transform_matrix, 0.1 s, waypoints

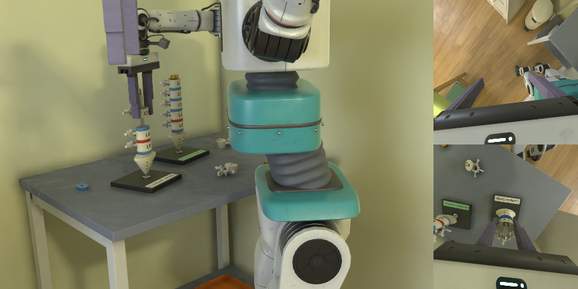R 375 -356 973, 0 0 -100, 52 86 0, 46. L 293 370 1212, 0 0 -100, 0 -100 0, 128. Base. Camera 154 1223 1287, 1 -97 -26, -100 0 -4
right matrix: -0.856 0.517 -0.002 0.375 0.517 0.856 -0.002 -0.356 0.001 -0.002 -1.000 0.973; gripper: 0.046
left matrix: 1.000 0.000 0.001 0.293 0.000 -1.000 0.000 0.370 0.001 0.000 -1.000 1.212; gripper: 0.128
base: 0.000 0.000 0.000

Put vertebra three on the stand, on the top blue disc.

right matrix: -0.855 0.518 -0.004 0.375 0.518 0.855 0.002 -0.356 0.004 0.000 -1.000 0.965; gripper: 0.036
